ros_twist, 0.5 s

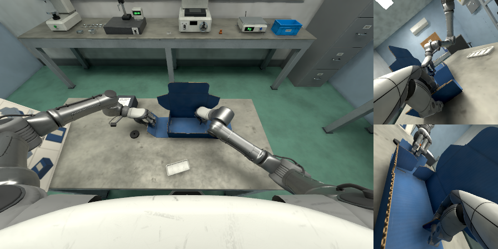R 590 -84 32, 26 -3 -96, 64 75 16, 0, tips 17 32 120, 21 47 119, 7 49 65, -11 47 60. L 548 215 46, 0 -47 -88, 1 88 -47, 12, tips 16 -34 134, 26 -62 136, 7 -61 135, -11 -43 71. Base. Head 0 56. Camera 122 2 676, 56 0 -83, 0 -100 0

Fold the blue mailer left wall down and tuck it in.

right_twist: {linear: {x: 0.000, y: 0.000, z: 0.000}, angular: {x: 0.00, y: 0.00, z: 0.00}}
right_gripper: {position: 0.000}
right_thumb: {thumb_x: 0.000, thumb_y: 0.000, thumb_z: 0.000}
right_index: {index_x: 0.000, index_y: 0.000, index_z: 0.000}
right_middle: {middle_x: 0.000, middle_y: 0.000, middle_z: 0.000}
right_ring: {ring_x: 0.000, ring_y: 0.000, ring_z: 0.000}
left_twist: {linear: {x: 0.000, y: 0.000, z: 0.000}, angular: {x: 0.00, y: 0.00, z: 0.00}}
left_gripper: {position: 0.000}
left_thumb: {thumb_x: 0.001, thumb_y: -0.016, thumb_z: 0.002}
left_index: {index_x: 0.000, index_y: 0.011, index_z: 0.000}
left_middle: {middle_x: 0.000, middle_y: 0.009, middle_z: 0.000}
left_ring: {ring_x: 0.000, ring_y: 0.000, ring_z: 0.000}
cmd_vel: {linear: {x: 0.000, y: 0.000}, angular: {z: 0.000}}
head: {pan: 0.00, tilt: 0.00}
